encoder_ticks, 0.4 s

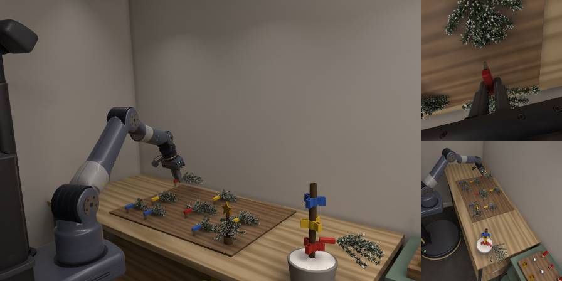R joints -19 57 50 -8 54 23, 706 198 95, 34 0 -94, 0 100 0, 11. Torso joints 507. Base. Camera -486 -1009 590, 76 63 -18, 64 -77 -4
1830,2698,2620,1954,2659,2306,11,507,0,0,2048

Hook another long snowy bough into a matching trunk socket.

1830,2689,2610,1955,2679,2303,0,507,0,0,2048
